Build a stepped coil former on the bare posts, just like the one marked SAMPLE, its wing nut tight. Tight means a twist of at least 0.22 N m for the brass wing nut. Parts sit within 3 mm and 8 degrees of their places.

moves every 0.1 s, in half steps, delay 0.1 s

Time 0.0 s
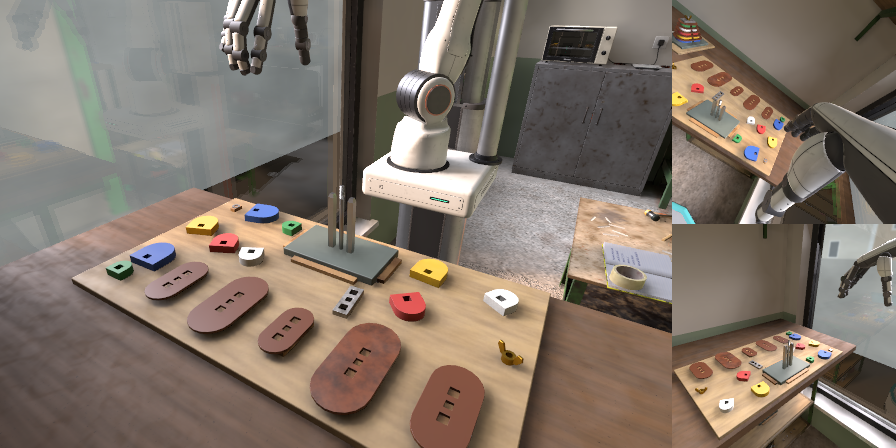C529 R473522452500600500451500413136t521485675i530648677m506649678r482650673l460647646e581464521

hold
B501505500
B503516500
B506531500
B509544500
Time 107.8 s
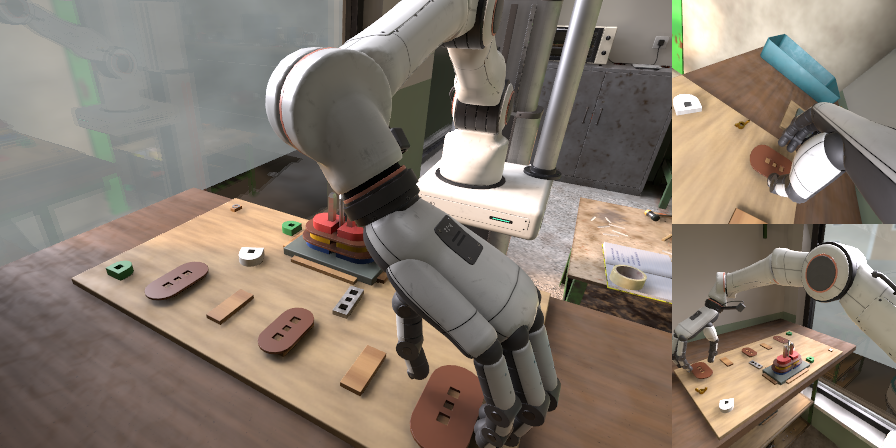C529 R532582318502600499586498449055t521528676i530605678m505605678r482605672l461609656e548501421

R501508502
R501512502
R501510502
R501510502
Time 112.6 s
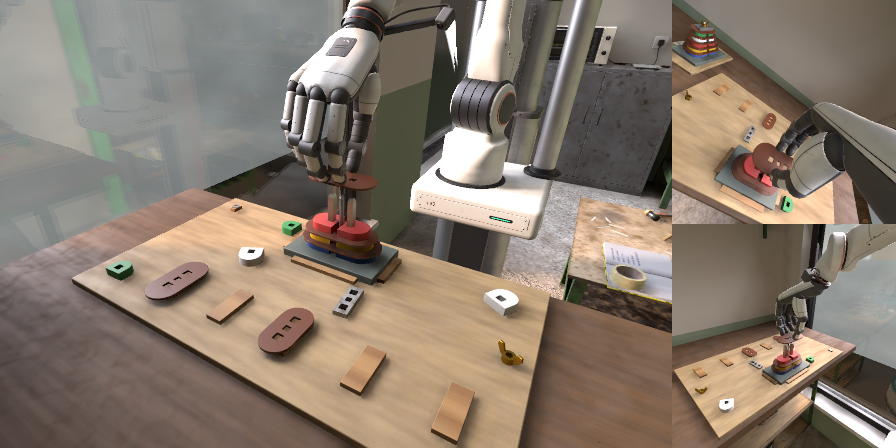C529 R504554392499600499449499414035t520537677i530592679m505596678r482588672l461592655e589460490

R500500500
hold
R500500500
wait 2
R500502500
hold
R499502498
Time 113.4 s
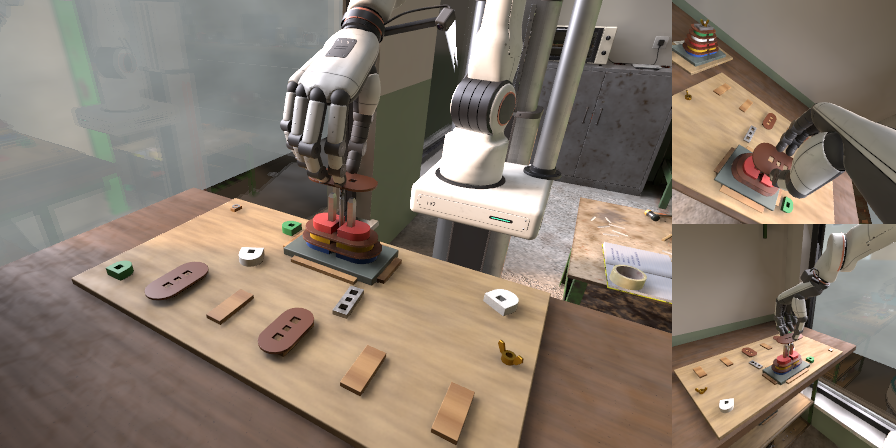C529 R504554392499600499449499414035t520537677i530592679m505596678r482588672l461592655e589460490

R499504498
R499510498
R500516500
R501520502
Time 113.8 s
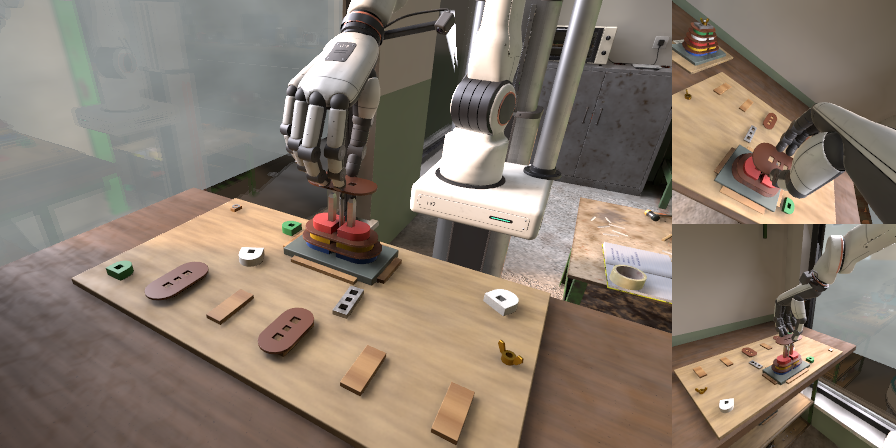C529 R504556391499600499449499414035t520537677i530591679m505596678r482588672l461592655e588460489

R501518502
R501518502
R501520502
R501520502
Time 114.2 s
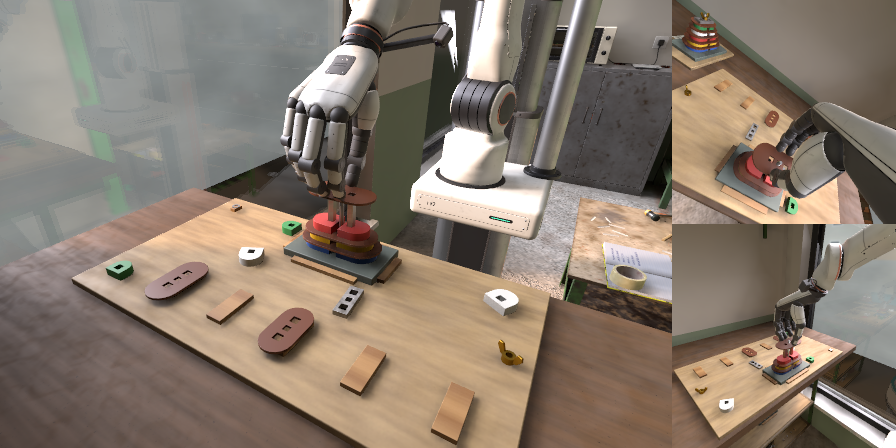C529 R504561391499600499449499414035t520537677i530591679m505596678r482588672l461592655e587460488

R500520500
R500524500
R500528500
R501528502
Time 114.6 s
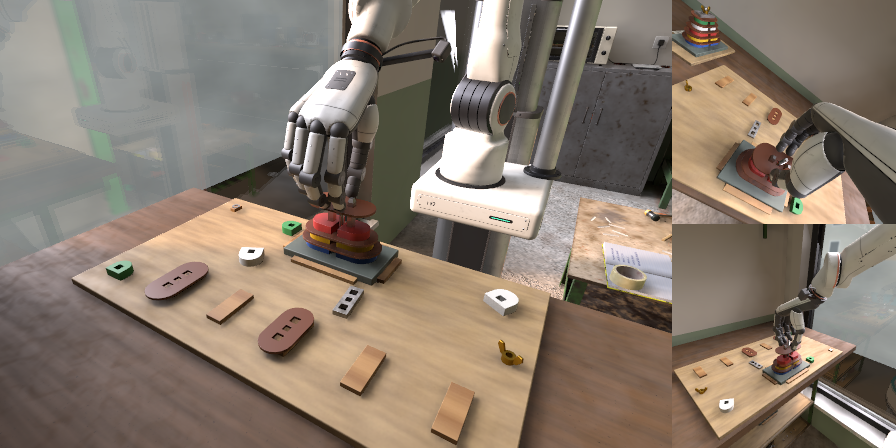C529 R504566391499600499449499414035t520537677i530591679m505596678r482588672l461592655e585460486

R501526502498500501500
R501520502
R501512502
R500508500
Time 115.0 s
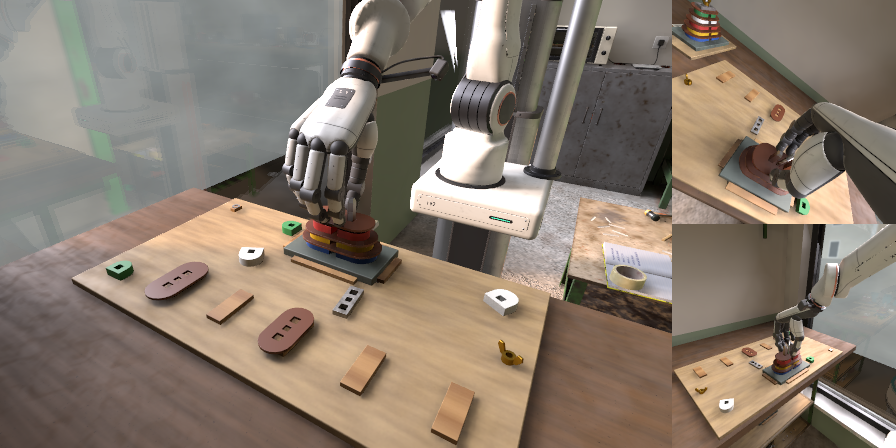C529 R504571391499600499449498414035t520537677i530591679m505596678r482588672l461592655e583460485

R500506500
hold
hold
Rt502512497i500494498m501497499r500502500l500501501
Rt502504499i500501499m500501499r500508500l500507501
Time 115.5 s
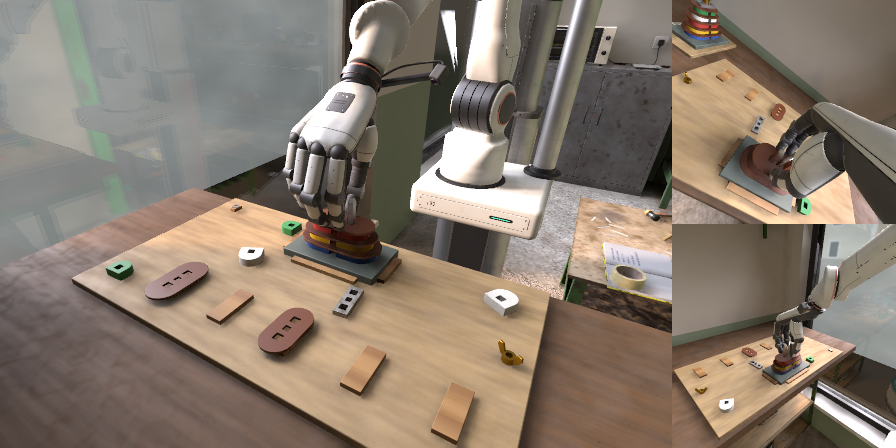C529 R504572391499600499449498414035t520537677i530591679m505596678r482588672l461592655e583460485

Rt501496500i500509500m500506500r500512500l500513500
Rt501492500i500512500m500507500r500513500l500513500
Rt500491500i500511500m500506500r500509500
Rt500492501i500505500
